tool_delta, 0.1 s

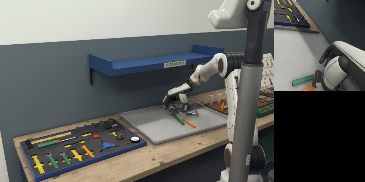R 218 569 1423, -7 100 -2, -92 -5 40, 16, tips 24 40 155, 24 93 157, 9 62 105, -14 57 94, -30 55 84. Base. Camera 1436, 0 29 96, 100 1 0

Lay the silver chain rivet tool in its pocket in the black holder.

R457465499501499495499t500501500i500500500m500500500r500500499l500500500 B500500500
